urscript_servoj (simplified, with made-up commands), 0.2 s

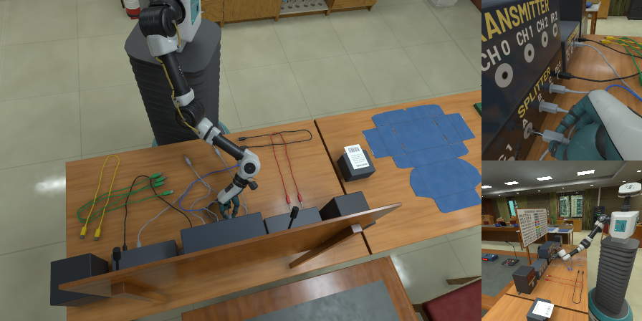R joints 21 23 53 -29 -87 158, 402 -599 55, 31 -54 -78, -87 -49 0, 2, tips 17 35 124, 16 59 125, 7 45 62, -10 43 56, -22 41 51. Torso joints 433. Base. Camera 441 -945 1231, -5 45 -89, 96 27 8
servoj([0.3640, 0.3969, 0.9330, -0.5045, -1.5192, 2.7539])
rq_move(249)
set_thumb([0.017, 0.035, 0.124])
set_index([0.016, 0.059, 0.125])
set_middle([0.007, 0.045, 0.062])
set_ring([-0.010, 0.043, 0.056])
set_little([-0.022, 0.041, 0.051])
set_torso([0.433])
set_base([0.000, 0.000, 0.0000])

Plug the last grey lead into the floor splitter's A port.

servoj([0.3723, 0.3986, 0.9193, -0.5050, -1.5117, 2.7543])
rq_move(255)
set_thumb([0.017, 0.043, 0.122])
set_index([0.017, 0.050, 0.122])
set_ring([-0.010, 0.042, 0.056])
set_base([0.000, 0.000, 0.0001])
